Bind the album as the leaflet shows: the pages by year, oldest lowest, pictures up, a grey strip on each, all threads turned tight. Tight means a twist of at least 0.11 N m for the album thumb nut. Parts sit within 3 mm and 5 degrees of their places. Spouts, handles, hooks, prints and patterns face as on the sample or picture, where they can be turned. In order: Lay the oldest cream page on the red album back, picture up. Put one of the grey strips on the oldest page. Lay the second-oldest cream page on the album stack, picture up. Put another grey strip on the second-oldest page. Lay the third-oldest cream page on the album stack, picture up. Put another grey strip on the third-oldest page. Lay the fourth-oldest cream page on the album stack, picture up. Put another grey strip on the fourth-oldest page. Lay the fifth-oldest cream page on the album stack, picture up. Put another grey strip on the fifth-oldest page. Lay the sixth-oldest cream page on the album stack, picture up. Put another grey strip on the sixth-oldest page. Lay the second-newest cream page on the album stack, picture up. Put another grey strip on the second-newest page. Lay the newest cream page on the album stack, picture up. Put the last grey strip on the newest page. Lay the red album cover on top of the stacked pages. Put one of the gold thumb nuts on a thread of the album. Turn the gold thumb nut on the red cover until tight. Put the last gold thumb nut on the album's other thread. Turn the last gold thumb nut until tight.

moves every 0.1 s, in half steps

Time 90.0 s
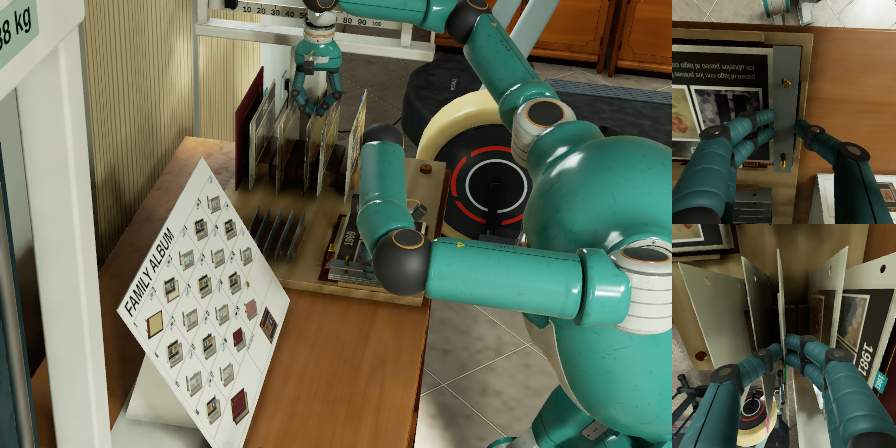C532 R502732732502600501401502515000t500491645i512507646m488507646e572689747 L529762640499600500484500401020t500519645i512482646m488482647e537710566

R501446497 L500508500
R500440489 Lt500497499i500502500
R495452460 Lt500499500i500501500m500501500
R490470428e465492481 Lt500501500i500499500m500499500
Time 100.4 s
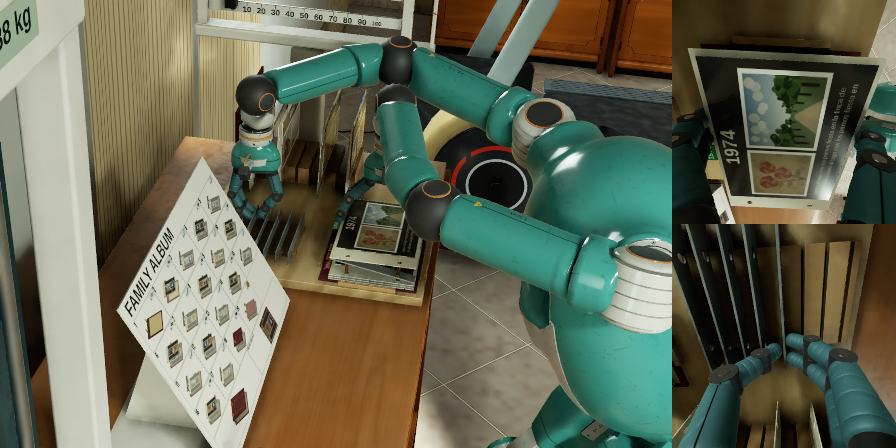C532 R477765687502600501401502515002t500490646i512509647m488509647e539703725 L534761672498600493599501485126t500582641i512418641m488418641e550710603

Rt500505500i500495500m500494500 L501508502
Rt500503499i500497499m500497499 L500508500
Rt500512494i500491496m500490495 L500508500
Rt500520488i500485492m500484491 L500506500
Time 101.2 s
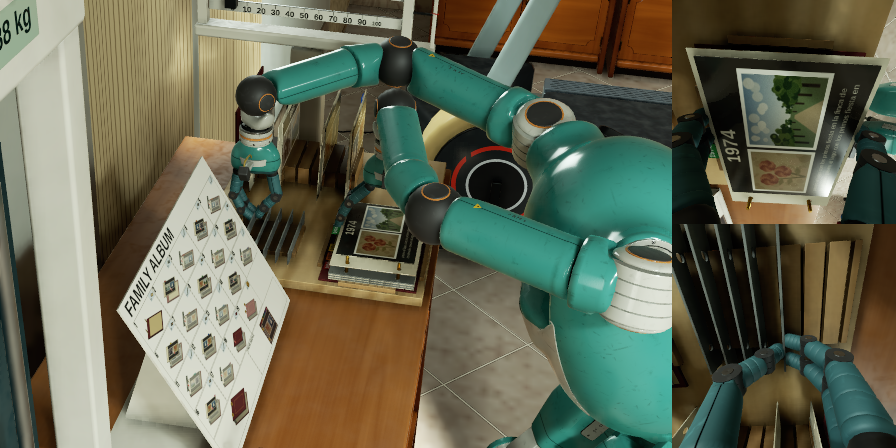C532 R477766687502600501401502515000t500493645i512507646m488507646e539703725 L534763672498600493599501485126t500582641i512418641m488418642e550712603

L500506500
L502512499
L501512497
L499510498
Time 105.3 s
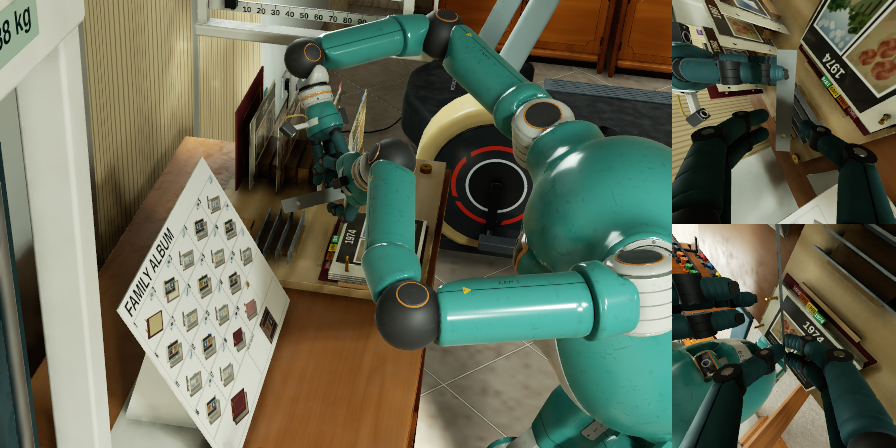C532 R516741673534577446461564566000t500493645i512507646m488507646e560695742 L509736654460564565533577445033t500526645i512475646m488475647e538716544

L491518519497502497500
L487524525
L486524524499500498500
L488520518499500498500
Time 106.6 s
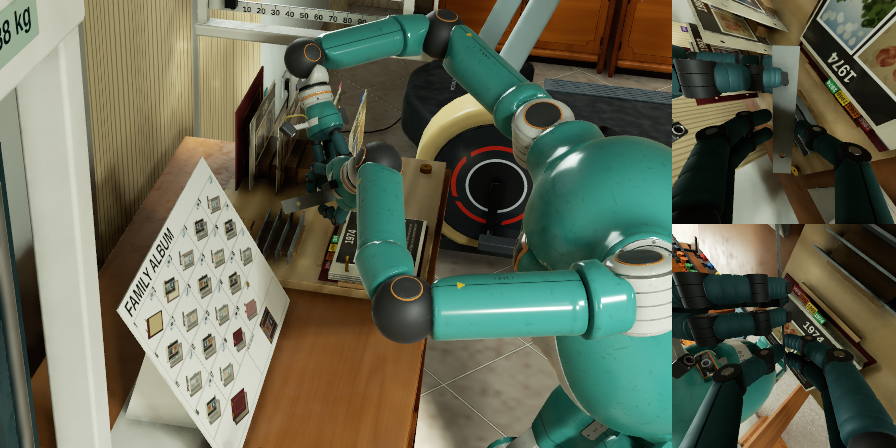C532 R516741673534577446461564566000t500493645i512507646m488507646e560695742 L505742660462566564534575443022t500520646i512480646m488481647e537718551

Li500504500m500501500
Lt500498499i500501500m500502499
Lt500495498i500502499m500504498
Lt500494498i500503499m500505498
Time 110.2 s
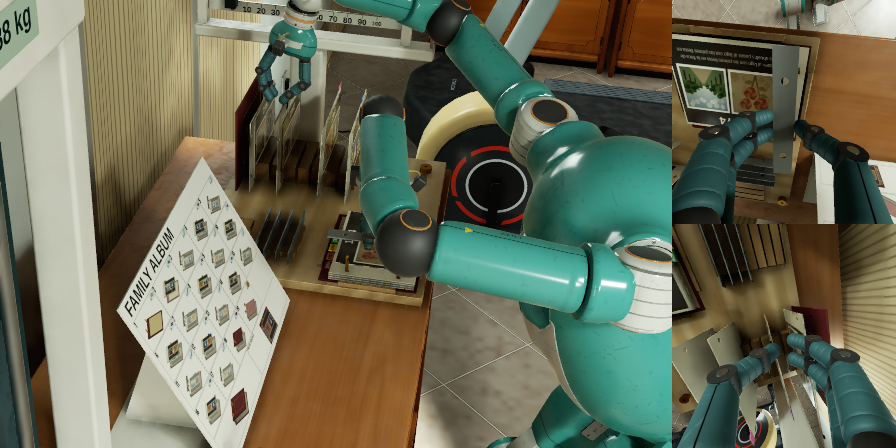C532 R483721720476597501407477529007t500487646i512512646m488511646e563689742 L527749642499600506488506401020t500519645i512481646m488482647e538700565

R471510548518480525500 L509528490486510498500
R471522544514482522500 L505526496
R476530530508488514500 L502520499
R482530514503496507500 L500510500
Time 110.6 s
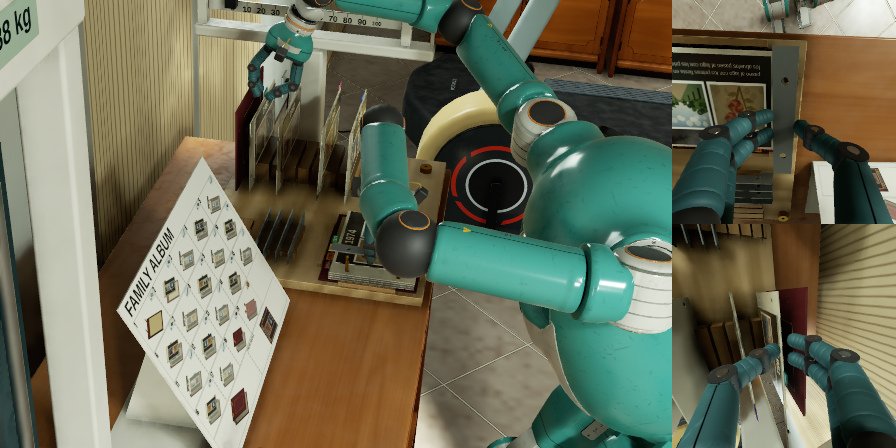C532 R478724729462592507409462514007t500487646i512512646m488511646e569690745 L529754640500600500484500401020t500519645i512481646m488482647e538703566

R491522504
R498510501501500502500
R500504500
hold
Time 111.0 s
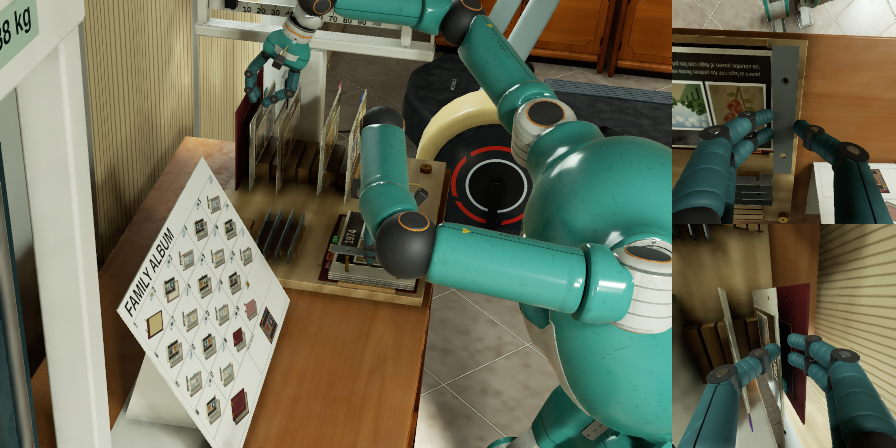C532 R476728730460591508409459512007t500487646i512512646m488511646e569690746 L529755640500600500484500401020t500519645i512481646m488482647e538703566

hold
hold
R499510498 L499504498503502497500e499500494
R498520496 L499510498506502495500
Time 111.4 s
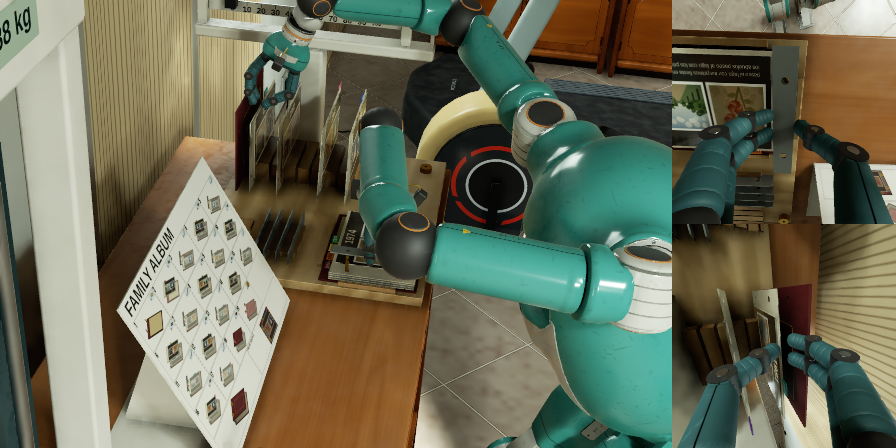C532 R476730730460591508409459512007t500487646i512512646m488511646e569690746 L528755640501600501483502401020t500519645i512481646m488482647e537703566

R498526495499500498500 L499510498
R498526495 L500508500
R498524495 L500508500
R498520496 L500510500
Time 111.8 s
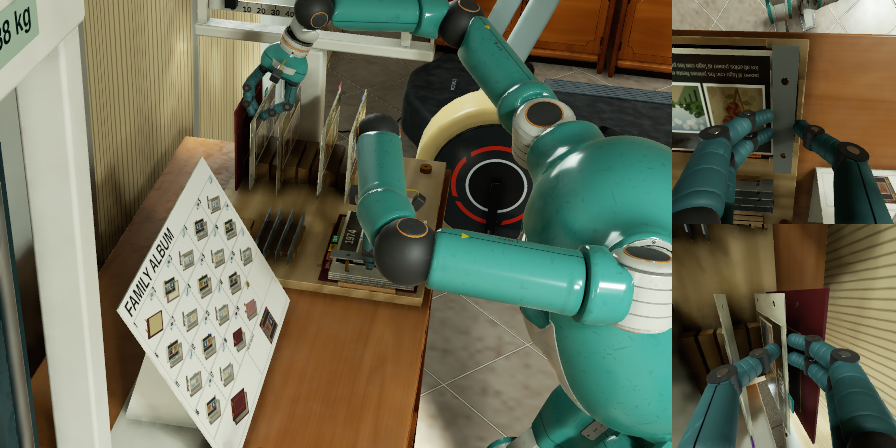C532 R475734729461592507409460513007t500487646i512512646m488511646e569691746 L529757640502600503483503401020t500519645i512481646m488482647e537704565

L500510500
R500504500t500505500i500496500m500497500 L500510500
Rt500506500i500495500m500496500 L500510500
Rt500506500i500495500m500496500 L500508500
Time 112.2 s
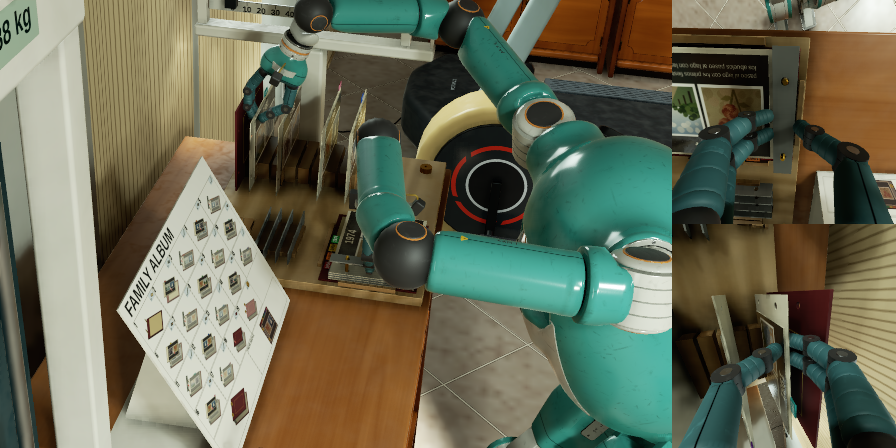C532 R475736729461592507409460513003t500490646i512510647m488510647e569691746 L529759640502600503483503401020t500519645i512481646m488482647e537706564

R500500500t500505498i500497499m500497499
Rt500513493i500490495m500490495 L500502500
Rt500520487i500483491m500484491
Rt500522487i500482491m500483491
Ri500482491m500483492
hold
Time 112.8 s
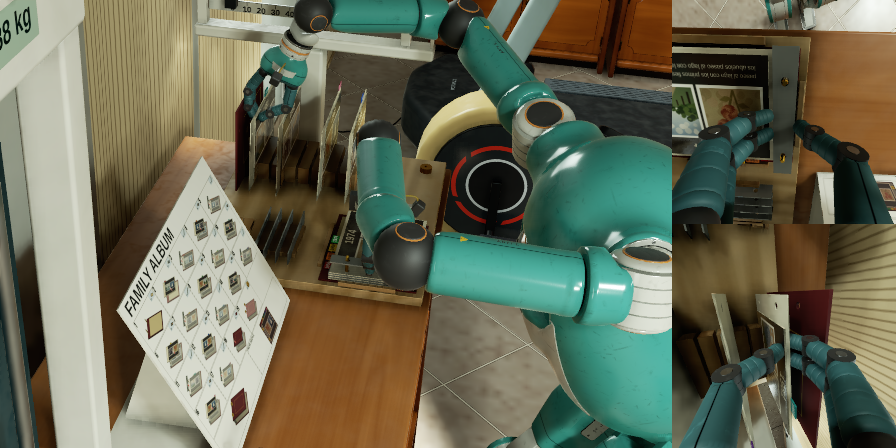C532 R475736729461592507409460513000t500492645i512508646m488508646e569691746 L529760640502600503483503401020t500519645i512481646m488482647e537706564

R500496500m500483492 L500502500
R500482500 L501506502
R498468501501498497500 L501512502
R496464502499498487500 L500512500
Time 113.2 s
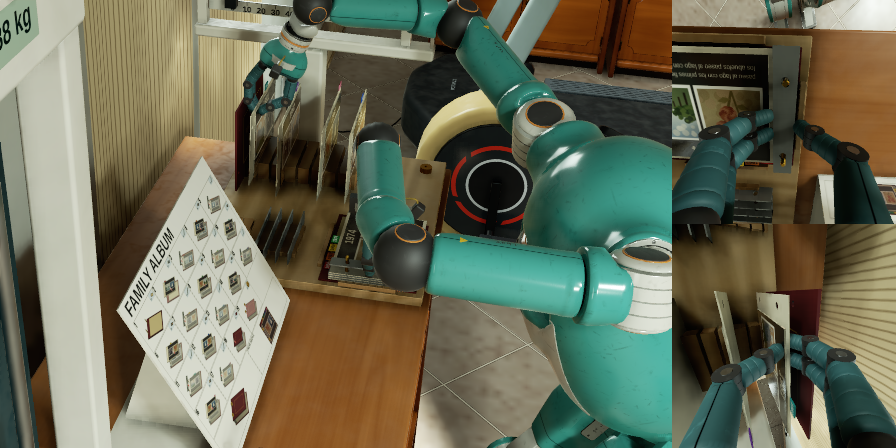C532 R475731729463593507408462512000t500492645i512508646m488508646e568691745 L529761640502600503483503401020t500519645i512481646m488482647e537707565

R496470502496500476500 L500510500
R496472500497500469500
R494472501496500467500 L500502500t500496499m500503499
R493472499495500465500 Lt500499500i500501500m500501500
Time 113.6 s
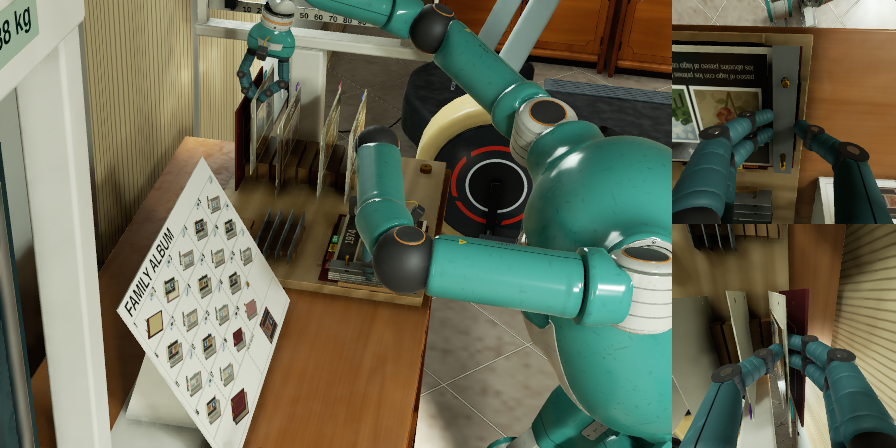C532 R475725729485599503402485513000t500492645i512507646m488508646e555691738 L529762640502600503483503401021t500519646i512481646m488482647e537708565

R494474492495500465500 L500498500t500501500i500499500m500499500
R492482458499500472500 Lt500502500i500498500m500497500
R486488421500500485500 L500494500t500499500i500499500m500499500
R486494401501500493500e468490457 L500480500t500501500i500499500m500499500
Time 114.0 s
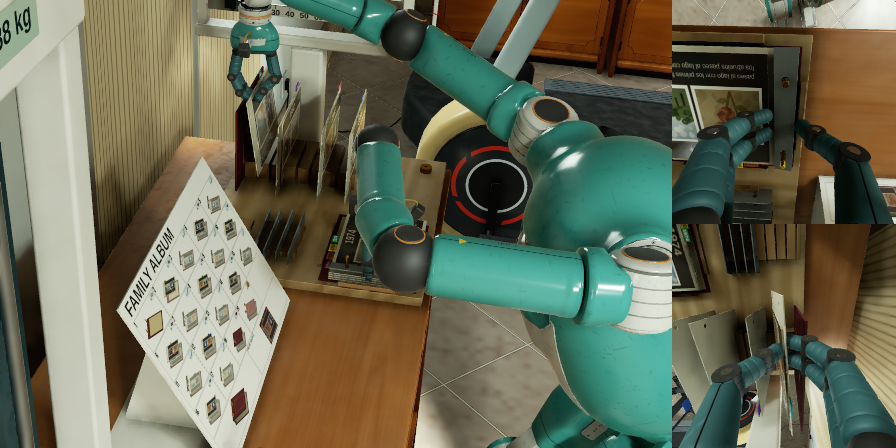C532 R473721717502600501401502513000t500492645i512507645m488508646e541690725 L529761640502600503483503401023t500520646i512479647m488480647e537707565

R486496395 L500462500t500506500i500494500m500494500
R485498393 L502446504504498500500t500515500i500486500m500486500
R485500393 L502440505507494501500t500522500i500478500m500479500
R485500393i500485493e474492451 L505448511512490503500t500525500i500474500m500475500
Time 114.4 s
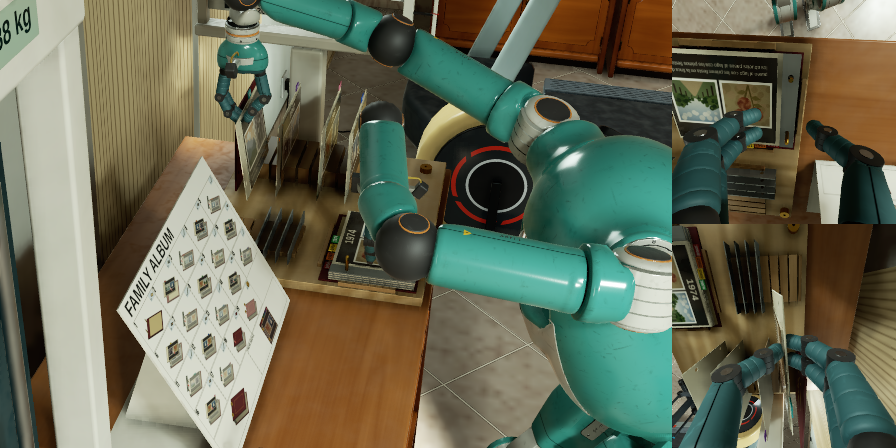C532 R469721694503600501401503513000t500492645i512507645m488508646e535689715 L529750641501600507486507401057t500538646i512463647m488464647e537702564

R486500395e476484445 L507464516520486504500t500527500i500472500m500473500
R486498395497500499500e474486437 L506472519521484504500t500527499i500472499m500472499
R489498397497502497500 L506474519521482504500t500525499i500477499m500477499
R509500428494512492500 L507476521521482504500t500527493i500473492m500473493e501492482
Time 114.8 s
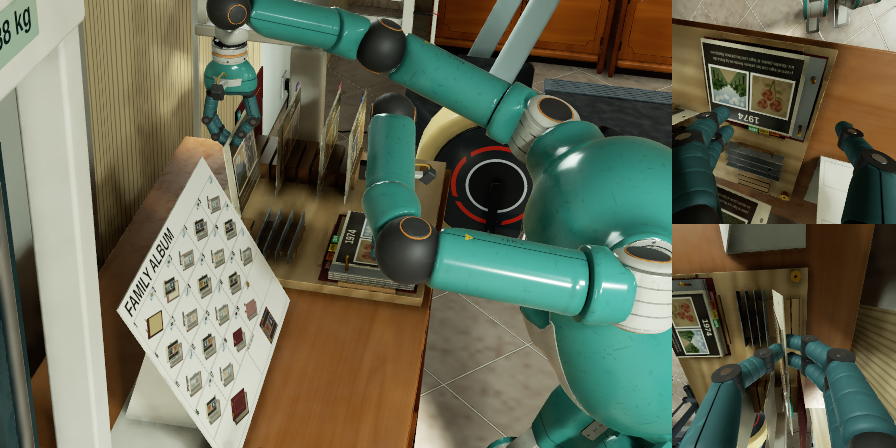C532 R467721674504600500401503514000t500492645i512507645m488508646e529686702 L530744645497598520496520402116t500567646i512433647m488435647e537701560

R530502465492522486500 L507476521521484504500t500524489i500476489m500475489
R543502494487526482500e511498526 L507476521520484504500
R550504508487528480500e519498542 L505480520521484504500i500492494
R550502513487528480500 L502482519521484504500t500504497
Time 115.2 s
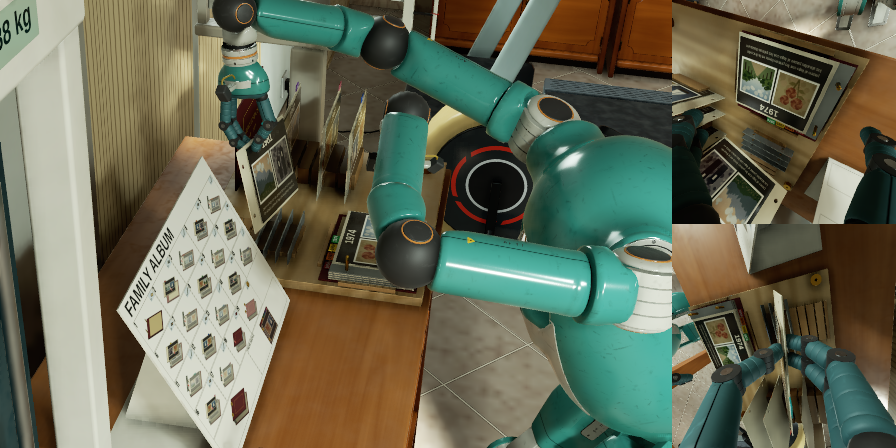C532 R476722670516598489408519534000t500492645i512507645m488508646e531686706 L531739651489593536509537408126t500591635i512410636m488410637e538700557

R550504513487528480500 L502482519521482504500t500501499i500499499
R550502513487528480500 L503482521521482504500
R550504515487528480500 L501486522520484504500
R550504513487528480500 L498488521520484506500
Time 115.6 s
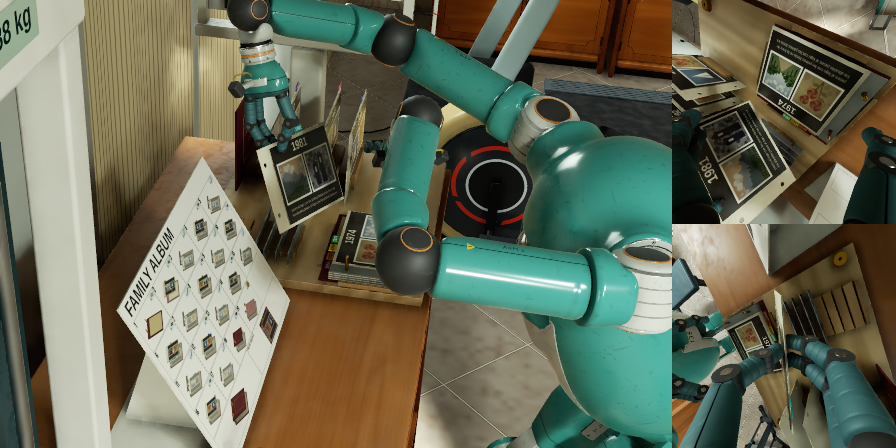C532 R488723672526593475421535549000t500492645i512507645m488508646e536689717 L531735655481586548519551416126t500591635i512409636m488410636e537701555

R548504514488530479500 L498488521522484505500
R550504513488530477500 L496490520521484504500
R550502513487528480500 L496492520521484504500
R550502513487526480500e546502549 L496492521521484504500
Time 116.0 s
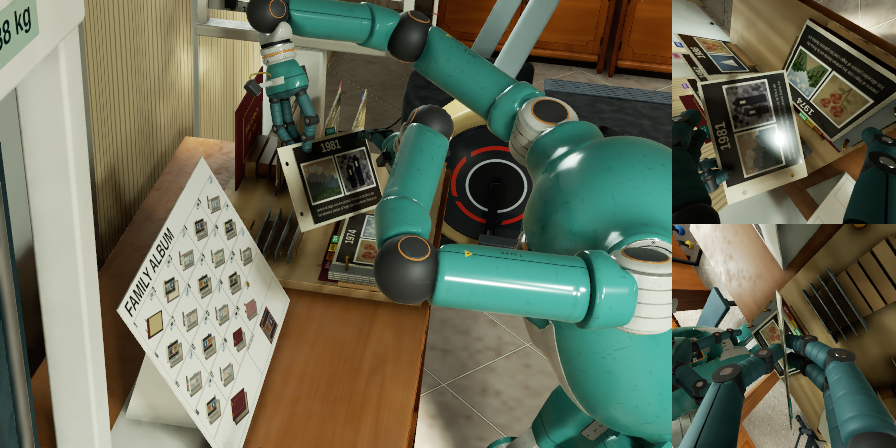C532 R499723675532586460439551561000t500492645i512507645m488508646e544692728 L530733660471576558526565429126t500591635i512409636m488410636e537704554

R549504511487526480500 L496492520520484504500
R544504511487526482500 L494494520520484504500
R535504510491522484500 L495496518518484505500
R526502508493514490500 L495496513515488504500
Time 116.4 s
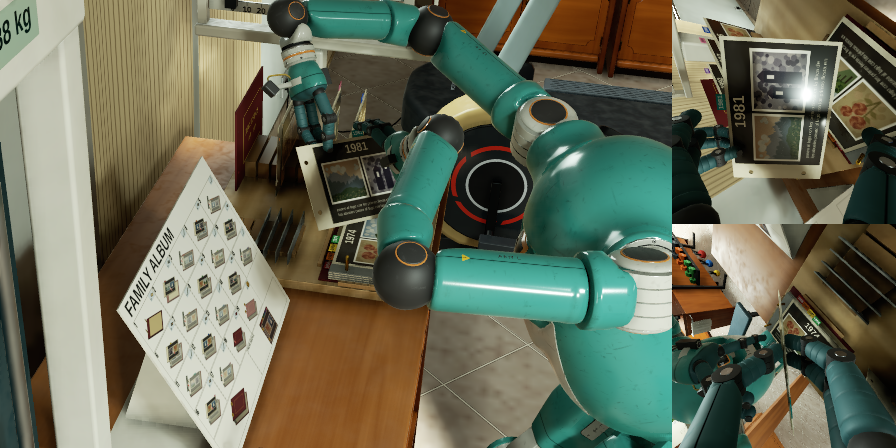C532 R508724676534578447458562566000t500492645i512507645m488508646e553692737 L529731664461566564532575442126t500591635i512409636m488410636e537707555

R515502504495508494500 L497498508510492502500
R507502501
R503500501499502498500 L499500503
hold
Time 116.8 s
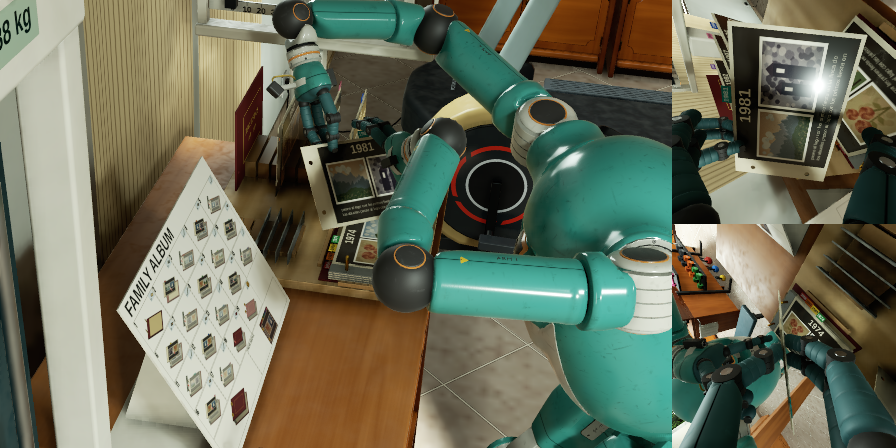C532 R509724677534576445461564566000t500492645i512507645m488508646e556692739 L528731665460564565533577445126t500591635i512409636m488410636e537709556

hold
Ri500486494
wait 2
L489508505496500502500
L479520512491500504500
L474526516489502505500
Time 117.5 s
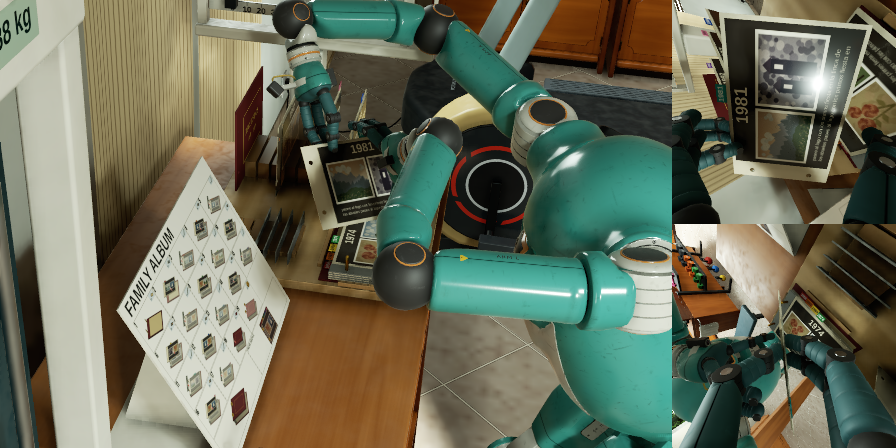C532 R509724677534576445461564566000t500492645i512507645m488508646e556692739 L526733666459566563531575442126t500591635i512409636m488410636e537709558

L473528519491502504500
L480524518
L489516514
L494508507
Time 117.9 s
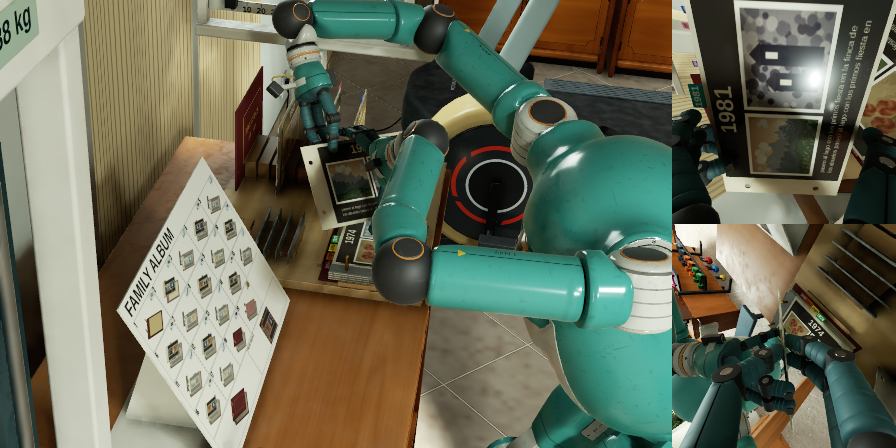C532 R509724677534576445461564566000t500492645i512507645m488508646e556692739 L522737670458568561530573439126t500591635i512409636m488410636e537710561

hold
hold
Lt500496503i500504503m500505504
Lt500488508i500512508m500513508
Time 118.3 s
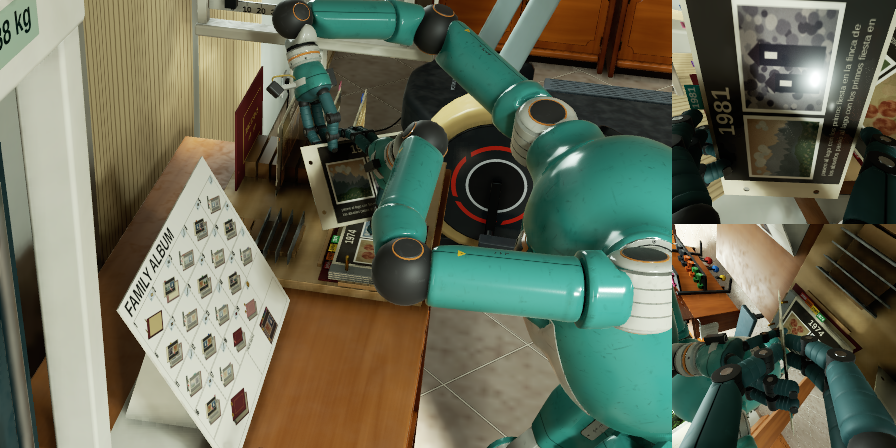C532 R509724677534576445461564566000t500492645i512507645m488508646e556692739 L521738670458567561530573439126t500590635i512410636m488410637e537710562

Li500512508m500513508
Lt500494504i500507505m500506504
Rt500522487i500487495m500483491 Lt500498501i500501500m500503501
L500502500t500490504i500506502m500508503
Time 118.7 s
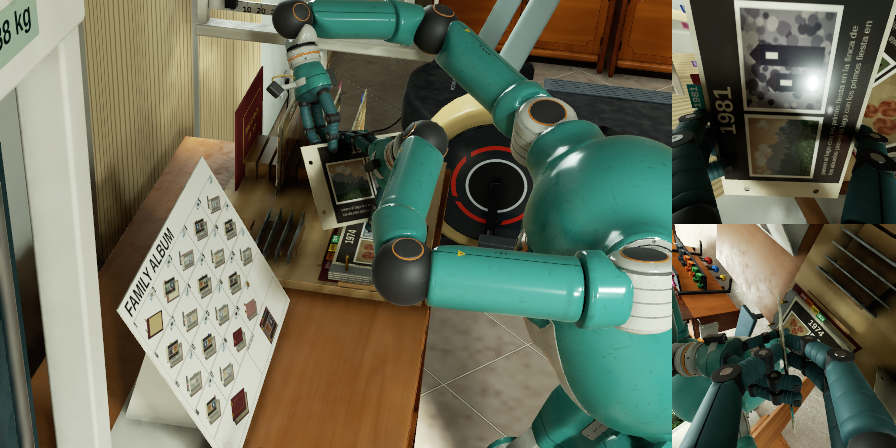C532 R509724677534576445461564566000t500492645i512507645m488508645e556692739 L521738670458567561529574439126t500584640i512417641m488417642e537710561

Lt500482507i500512505m500515506
Lt500480508i500515506m500517507
Li500515506m500518507
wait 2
Rt500517491i500491496m500487494
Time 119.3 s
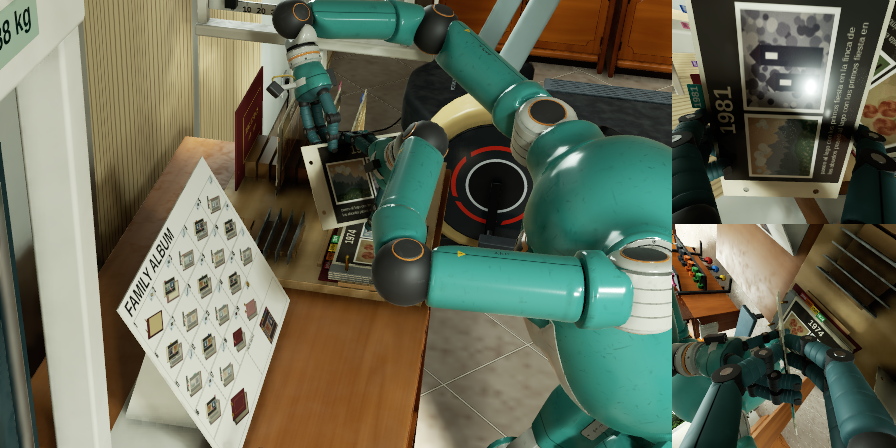C532 R509724677534576445461564566000t500492645i512506645m488508645e556692739 L521738670458567561529574439126t500582641i512418642m488418642e537710561

Rt500506497i500497499m500495498
Rt500499500i500501500m500501500
Rt500498500i500502500m500502500
Rt500497500i500503500m500503500
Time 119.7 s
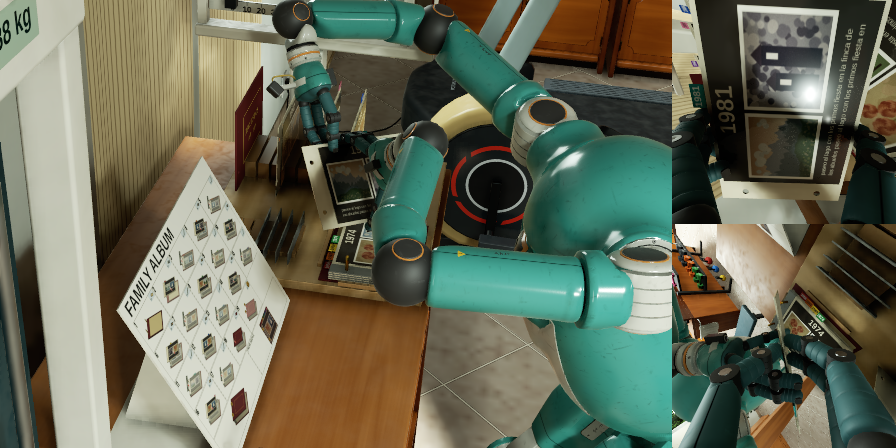C532 R509724677534576445461564566002t500490646i512507646m488510646e556692739 L521738670458567561529574439126t500582641i512418642m488418642e537711561

Rt500497500i500504500m500503500
Ri500503500
hold
R498498501t500496500i500503500m500503500
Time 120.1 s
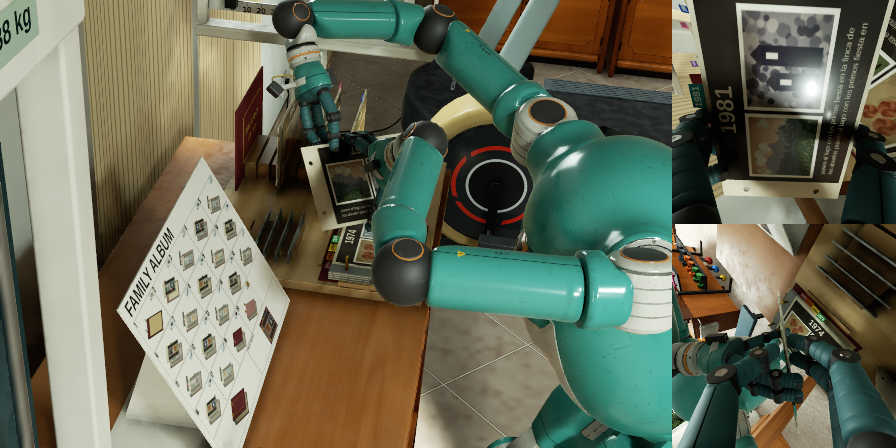C532 R509724677534576445461565566009t500487646i512511646m488513646e556692739 L521738670458567561530573439126t500583641i512419642m488419642e537711561

R493486510i500505500
R487474521t500496500i500505501
R479466531501496502500m500502501
R470470535504492505500
